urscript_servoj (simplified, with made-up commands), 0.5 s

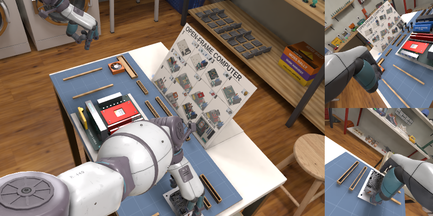R joints 120 46 -123 86 -115 84 -51, 788 -437 66, -1 0 -100, 14 -99 0, 64, tips 21 1 154, 21 115 155, 9 54 93. L joints 140 61 -131 120 61 -41 53, 679 249 183, 0 0 -100, -95 33 0, 0, tips 30 -54 100, 26 -60 154, 8 -54 93. Torso joints 469. Camera 501 -738 926, 33 58 -75, 91 -41 8
right: servoj([2.0982, 0.7979, -2.1435, 1.4971, -2.0002, 1.4612, -0.8970])
right: rq_move(119)
right: set_thumb([0.021, 0.001, 0.154])
right: set_index([0.021, 0.115, 0.155])
right: set_middle([0.009, 0.054, 0.093])
left: servoj([2.4463, 1.0652, -2.2840, 2.0869, 1.0636, -0.7200, 0.9335])
left: rq_move(255)
left: set_thumb([0.030, -0.054, 0.100])
left: set_index([0.026, -0.060, 0.154])
left: set_middle([0.008, -0.054, 0.093])
set_torso([0.469])

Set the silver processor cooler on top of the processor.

right: servoj([2.0801, 0.7925, -2.1441, 1.4864, -2.0085, 1.4477, -0.8889])
right: rq_move(118)
right: set_middle([0.009, 0.055, 0.093])
left: set_thumb([0.030, -0.054, 0.101])
left: set_index([0.026, -0.059, 0.154])
left: set_middle([0.008, -0.054, 0.094])
